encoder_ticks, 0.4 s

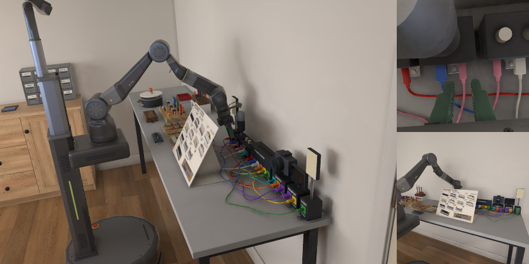R joints 18 60 62 5 44 -18, 688 -263 898, 25 -2 -97, -7 -100 0, 21. Torso joints 513. Base. Camera -24 -1867 1619, 29 88 -37, 94 -34 -7
2258,2728,2756,2108,2546,1846,21,513,0,0,2048

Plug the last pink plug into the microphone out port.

2254,2709,2710,2081,2667,1871,61,513,0,0,2048
